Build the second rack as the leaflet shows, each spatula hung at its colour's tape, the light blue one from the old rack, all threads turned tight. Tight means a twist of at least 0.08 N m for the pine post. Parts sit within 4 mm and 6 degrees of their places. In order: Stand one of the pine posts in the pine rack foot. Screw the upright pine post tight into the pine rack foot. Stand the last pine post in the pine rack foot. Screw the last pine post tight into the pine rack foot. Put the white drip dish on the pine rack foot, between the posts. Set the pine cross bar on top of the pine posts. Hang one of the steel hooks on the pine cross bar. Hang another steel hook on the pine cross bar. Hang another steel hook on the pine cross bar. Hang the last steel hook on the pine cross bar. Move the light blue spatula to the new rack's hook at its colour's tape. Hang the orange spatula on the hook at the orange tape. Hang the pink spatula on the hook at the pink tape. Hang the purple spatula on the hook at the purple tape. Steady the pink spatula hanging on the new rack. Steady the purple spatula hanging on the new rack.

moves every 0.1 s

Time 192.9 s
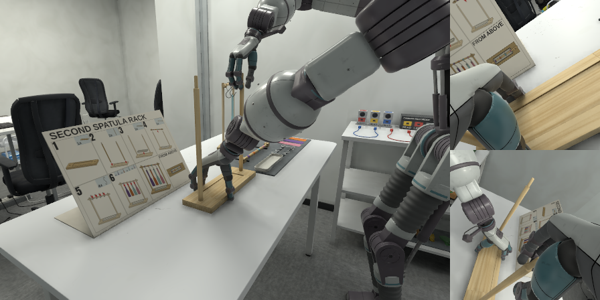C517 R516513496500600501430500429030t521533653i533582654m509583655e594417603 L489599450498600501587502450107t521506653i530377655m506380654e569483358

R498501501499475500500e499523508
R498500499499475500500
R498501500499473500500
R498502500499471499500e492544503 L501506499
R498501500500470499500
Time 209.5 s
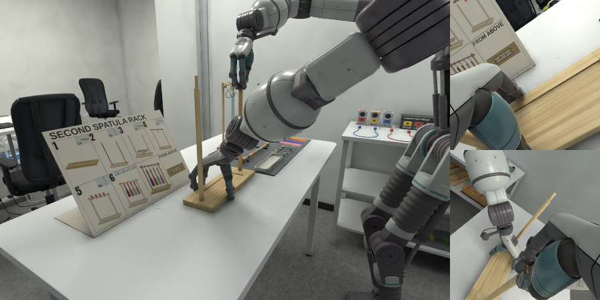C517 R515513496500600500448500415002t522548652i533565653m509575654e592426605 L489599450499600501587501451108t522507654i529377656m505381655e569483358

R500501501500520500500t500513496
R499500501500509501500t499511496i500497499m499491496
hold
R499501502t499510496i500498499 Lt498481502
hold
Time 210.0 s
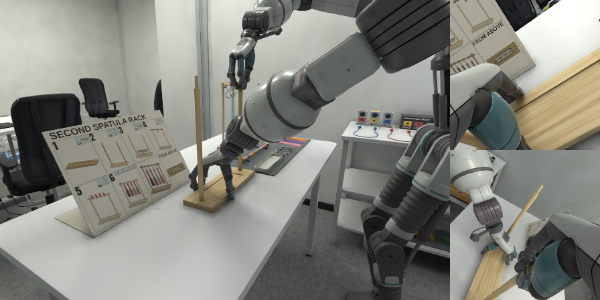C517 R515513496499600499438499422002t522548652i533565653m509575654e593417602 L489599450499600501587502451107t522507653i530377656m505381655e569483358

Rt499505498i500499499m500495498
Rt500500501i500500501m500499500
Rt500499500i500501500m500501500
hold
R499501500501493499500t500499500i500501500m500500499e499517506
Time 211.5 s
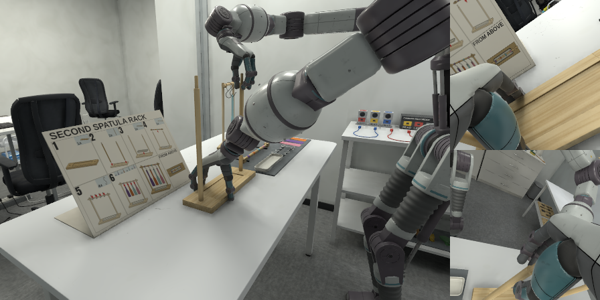C517 R515513496499600498566499425029t521534653i534583655m509584654e579452588 L489599450498600501587502451107t520507653i529377656m506381655e570484357

R498501497502450500500m500499500e477491444
R498499498502456500500e482487451
R499499498502465500500
R499501499502480500500
R498501500502493500500
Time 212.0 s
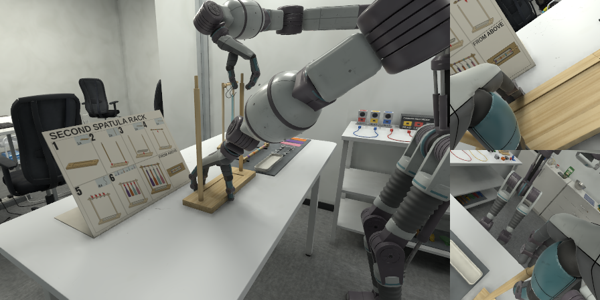C517 R515513495500600499597500476029t521533653i534583654m509583654e571450567 L489599450498600501587502451107t520507653i530377656m506380655e570483358

R498500501
L500505499
hold
Rt500502500m500499500
Rt500505500i500496500m500495500 Lt501481503m500507500
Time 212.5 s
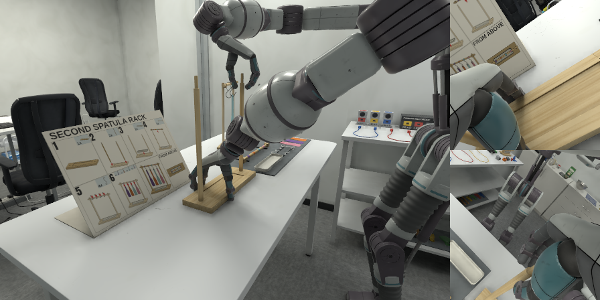C517 R515513495500600500597500476028t521535653i534583654m509582654e571450566 L489599450498600501587502451107t520507653i530377656m506381655e570483358

Rt500505500
Rt500505500i500496500m500495500
R499501500500501500500t500505500i500496500m500495500 L501505499
Rt500505500i500496500m500495500
R499501500500501500500t500505500i500496500m500495500
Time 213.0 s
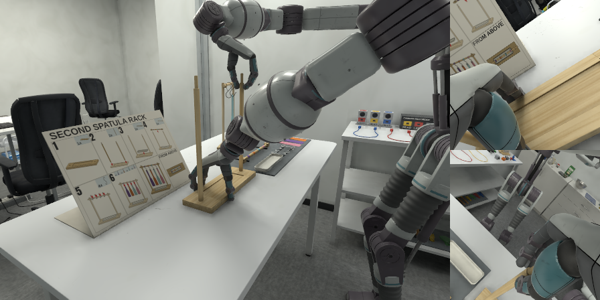C517 R515513495500600500597500475012t521542654i534576654m509574655e571450567 L489599450498600501587502451108t520507653i530377656m506380655e569483358

Rt500505500i500496500m500501500
Rt500500499i500495500m500501499 Lt502481503
R499501500500501500500i500495500
R499500500500502500500t501510497i499497499m500493498
R499500500500512500500t502520494i498495497m499489496e503498511
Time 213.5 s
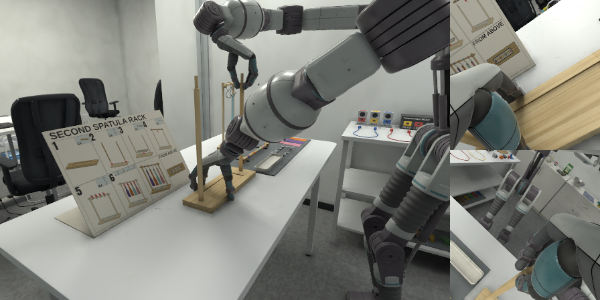C517 R515513495499600500596501471006t522546653i533569654m509574654e571450567 L489599450498600501587502451108t521507653i530377656m506380655e569483358

R500500501500524499500t503527491i498492496m499486495
R500500502500537499500t502523491i499493497e513501537
R500500501499546500500t500520492i499494498
R500500502499551500500t499518493i499496498m500488495e524496553
R501500502499551500500t499516494i499497499m500489495
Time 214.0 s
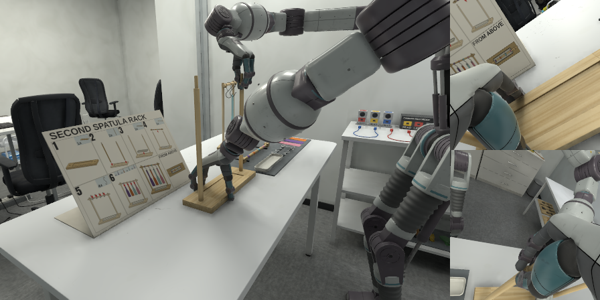C517 R515513496500600501548501412002t523549652i533568653m509574655e579449586 L489599450499600501587502451108t521507653i530377656m506381655e569483358

R500501501499550500500t499515495e527485548
R501501500499549500500t498514495i499498499m500490496 L501506499
R501500500499544500500t498513495e523470531
R500501500499538501500i500498499
R499501500499535501500e514456508 L501505499
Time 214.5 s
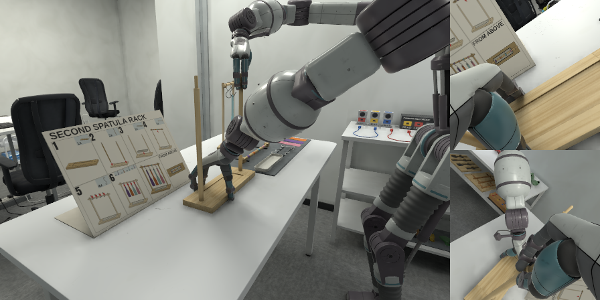C517 R515513496500600501470501405003t521548652i533568652m509575655e590435604 L489599450499600501587501451108t521507653i530377656m506381654e569483358

R500501499499532500500i500499500m499488495
R500501500499528500500 L501506499
R500501500500521500500t502514495m499487494e504456486
R499501501500511500500
Rt502509497i500503501m499489495
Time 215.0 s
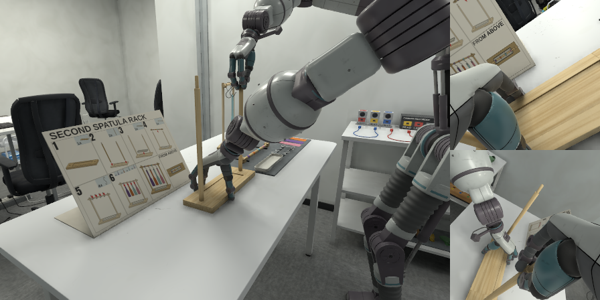C517 R516513495500600499437500422003t520548652i533567652m510576655e593414600 L489599450499600501587502451108t522507653i530377656m506380654e569483358

L500505499
R499500501t503511497i500502501m499488495
Rt501506498i500499500m499493497
Rt500501500m500499500
R499501500t500499500m500501500
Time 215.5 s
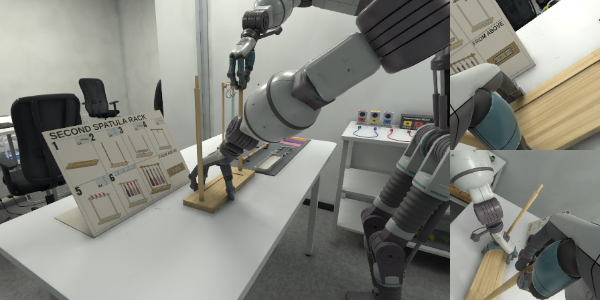C517 R516513496500600500437500422005t520547653i533569653m509577655e593414600 L489599450499600501587501451108t522507653i530377656m506381654e569483358

R499501500500499500500t500499500i500500499
R499501500500494500500t500499500i500501500m500501500
R499501500500485500500t500499500
R498501500500478500500t500496500i500505500m501505500e496541512 Lt499481503
R498501501500473500500t501489500i500512500m500508499
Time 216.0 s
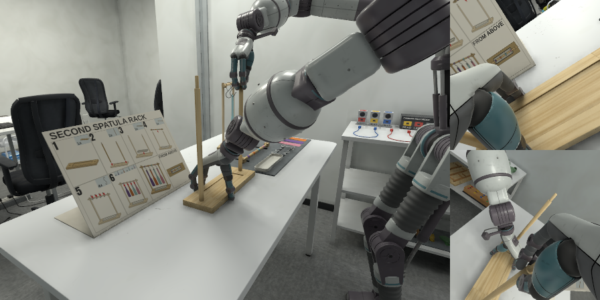C517 R516513496500600500459500409013t520543653i534572653m510581655e592425604 L489599450499600501587501451108t522507653i530377656m506381654e569483358

R498500500500469500500t501489500i500515501m500508499
R498501499500466499500i500510501m500502499e487542492
R497501499500461499500i500502501m500498500e482534480
R497501498500455500500
R498501498500451500500e474522458
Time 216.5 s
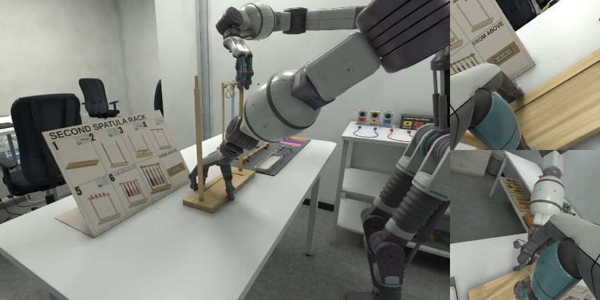C517 R515513496499600499530500405029t521534653i534583654m509583654e585446598 L489599450499600500587501451108t521507653i530377656m506381654e569483358

R498501498501449499500t501499501
R498500497501447499500e472505443
R499502497502446499500
R498500497502451500500e480496447
R498500498502460500500
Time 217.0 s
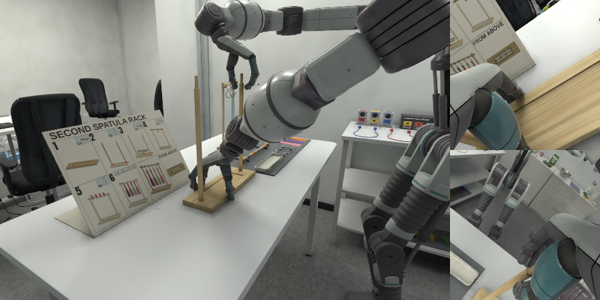C517 R515513495500600498595500468030t521533654i534583654m509583655e572450572 L489599450499600501587501451108t521507653i530377656m506381654e569483358

R499500499502473500500
R499501500502488500500
hold
hold
R499500499501500500500
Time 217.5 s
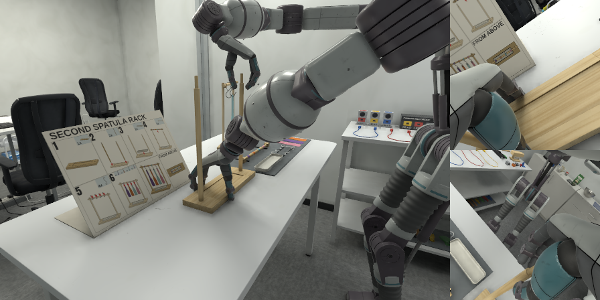C517 R515513495500600499599500484030t521533654i534583654m509583655e570449565 L489599450499600501587501451108t521507653i530377656m506381654e569483358

R499500499t500505500i500497500m500496500
Rt500506500i500495500m500495500
Rt500506500m500495500
R499501501500501500500t500506500i500495500m500495500
R499501500t500505500i500495500m500495500
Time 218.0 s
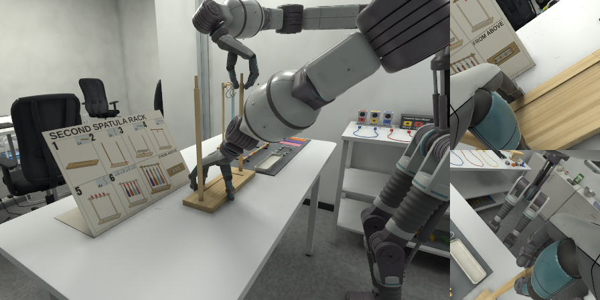C517 R515513495500600500599500484015t522541654i534577655m509576655e570449564 L489599450499600501587501451108t521507653i530377656m506381654e569483358

R499501500500501500500t500505500i500495500m500495500e500496500
Rt500505500i500495500m500495500
Rt500502499i500499500m500499499
R499501500500501500500t501511496i499496498m499495497
R499501500t502520493i499493497m499491495
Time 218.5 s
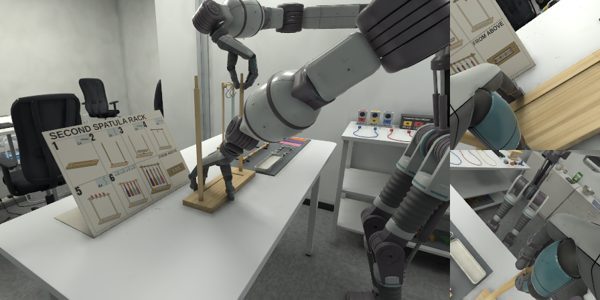C517 R514513495500600500598500482006t522545653i533570653m509574654e571448565 L489599450499600501587501451108t521507653i530377656m506381654e569483358

R499501500500508500500t501520493i499493497m499490496
R500500500500520500500t501519493m499489495
R500500501500532500500e509503530
R500500502500543500500m499488495e515501543
R500500502499550500500t503517494e520499552
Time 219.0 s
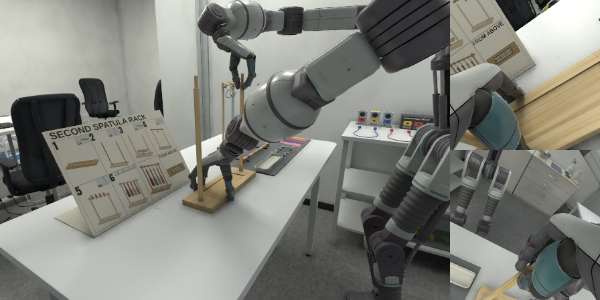C517 R515513495499600501575501434003t519548652i533567652m509575655e574449576 L489599450499600501587501450108t520507653i530377656m506381654e569483358

R500500501499553500500
R500500501499552500500e527491553
R500500501498551500500t507516495i499500500e528482548
R500500500498548500500t508515495m499486494
R500500499498542501500t508514495e522470528
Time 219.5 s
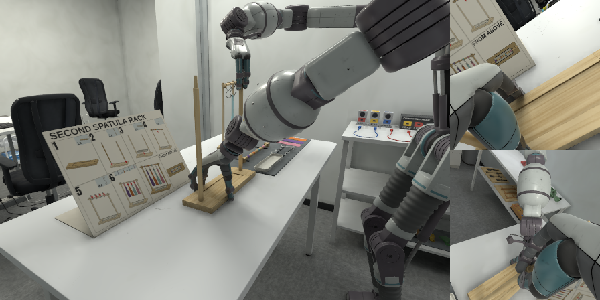C517 R515513496501600501494501400001t520549652i532564651m508576655e587442601 L489599450499600500587501451108t520507653i529377656m506381655e569483358

R499500499499538501500t505513495i500502501m500484493
R499500500499535501500i501503501e513454506 L501505499
R499500499499531500500t503510497i501505502m500486494 Lt502481503i500504501
R499500500499524500500t504513496i501505502
R500500500500513500500i500502501m498484493
